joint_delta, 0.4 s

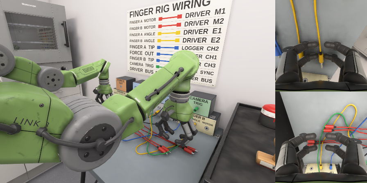R joints 7 -15 60 66 123 144 27, 478 -243 59, 0 0 -100, 1 100 0, 21, tips 19 -18 131, 18 18 131, -18 18 131, -18 -18 131. L joints 8 12 35 52 137 122 53, 568 267 -3, 0 1 -100, -22 98 1, 13, tips 18 14 131, 18 -15 130, -18 -14 130, -18 14 130. Torso joints 725. Base. Camera 86 -402 370, 73 61 -32, 65 -76 1

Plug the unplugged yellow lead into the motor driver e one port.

R500501500499500500500499t500500500i500501500m500500500r500500500 L500501498499502498503489t500495500i500508500m500500500r500500500 B500500500
